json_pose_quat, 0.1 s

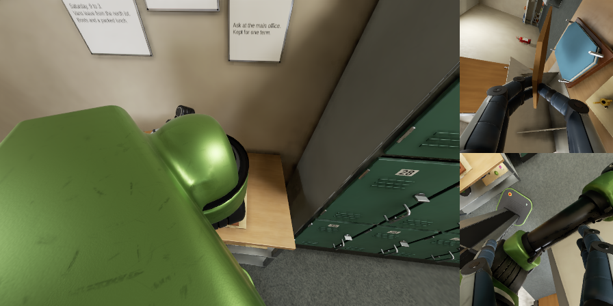R 235 -243 1355, 1 0 -100, 60 -80 1, 126, tips 0 -75 146, 12 74 147, -12 74 147. L -61 813 1010, -97 2 -24, 24 15 -96, 0, tips 0 9 144, 12 -8 146, -12 -8 147. Base. Head 66 46. Camera 66 76 1555, 28 64 -72, 91 -41 0
{"right": {"position": [0.235, -0.243, 1.355], "rotation": [0.003, 0.949, 0.314, 0.005], "gripper": 0.126, "thumb": [0.000, -0.075, 0.146], "index": [0.012, 0.074, 0.147], "middle": [-0.012, 0.074, 0.147]}, "left": {"position": [-0.061, 0.813, 1.010], "rotation": [0.471, -0.517, -0.594, 0.397], "gripper": 0.000, "thumb": [0.000, 0.009, 0.144], "index": [0.012, -0.008, 0.146], "middle": [-0.012, -0.008, 0.147]}, "base": [0.000, 0.000, 0.000], "head": [1.152, 0.801]}

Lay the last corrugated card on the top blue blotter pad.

{"left": {"position": [-0.133, 0.841, 1.017], "rotation": [0.400, -0.603, -0.538, 0.432], "thumb": [0.000, -0.009, 0.135], "index": [0.012, 0.005, 0.140], "middle": [-0.012, 0.007, 0.140]}}
